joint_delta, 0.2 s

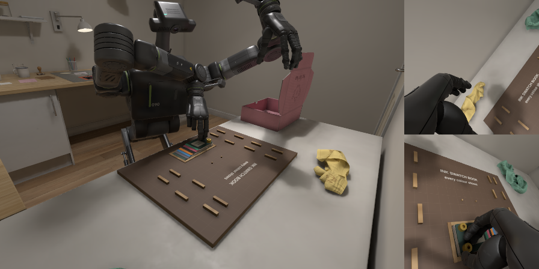R joints 136 2 -99 119 83 -96 133, 415 44 805, -1 1 -100, 95 -32 -1, 18, tips 14 30 124, 24 62 125, 7 64 126, -10 41 57, -22 41 52. L joints 149 44 -85 94 93 -97 50, 541 209 1068, 0 0 -100, -100 0 0, 96, tips 15 12 123, 21 -106 124, 4 -106 125, -13 -107 122, -28 -104 102. Torso joints 93. Camera 1016 -288 1121, -79 44 -42, 47 88 4

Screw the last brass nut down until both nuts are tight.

R465596515579384612254501t500501500i500500500m500500499r500500505l500500503 L498500499500499501500500
